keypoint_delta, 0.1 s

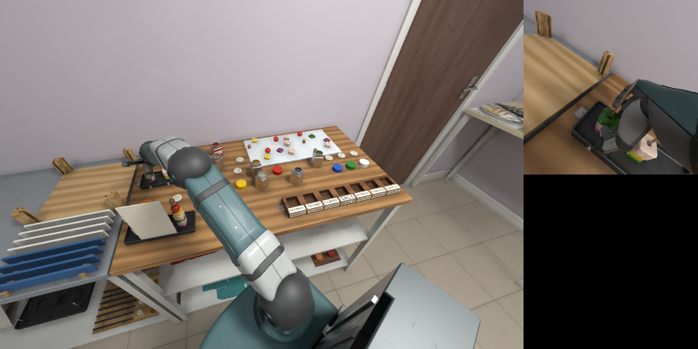R -511 619 640, -29 95 -11, -39 -2 92, 28, tips 16 17 106, 17 76 107, 6 44 74. Base. Head -42 44. Camera 1521, 0 69 72, 100 0 0

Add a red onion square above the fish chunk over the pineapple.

R500483500502500496498500504t500500500i500501500m500500499 B500500500
